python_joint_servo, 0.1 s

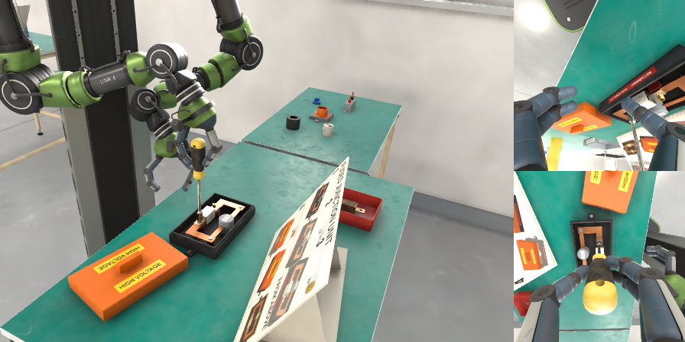R joints -55 0 112 -10 -73 -164, 345 128 224, -1 1 -100, -78 -63 0, 22, tips 0 -21 145, 12 16 146, -12 20 145. L joints -78 -33 110 -40 -100 -27, 226 95 80, 37 -17 -91, 42 91 0, 59, tips 0 39 137, 12 -38 138, -12 -37 138. Torso joints 838. Base. Camera 1154 -188 685, -75 44 -49, 48 87 6
right.servo_j([-0.962, -0.004, 1.958, -0.181, -1.279, -2.864])
right.gripper.move(0.022)
right.move_thumb(0.000, -0.021, 0.145)
right.move_index(0.012, 0.016, 0.146)
right.move_middle(-0.012, 0.020, 0.145)
left.servo_j([-1.362, -0.568, 1.925, -0.699, -1.745, -0.468])
left.gripper.move(0.059)
left.move_thumb(0.000, 0.039, 0.137)
left.move_index(0.012, -0.038, 0.138)
left.move_middle(-0.012, -0.037, 0.138)
torso.move(0.838)
base.move(0.000, 0.000, 0.000)

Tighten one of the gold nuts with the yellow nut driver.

right.servo_j([-1.042, 0.036, 1.901, -0.505, -1.449, -2.338])
right.gripper.move(0.007)
right.move_thumb(0.000, 0.006, 0.133)
right.move_index(0.012, -0.005, 0.137)
right.move_middle(-0.012, -0.005, 0.135)
left.servo_j([-1.360, -0.569, 1.925, -0.699, -1.743, -0.470])
left.move_middle(-0.012, -0.038, 0.138)
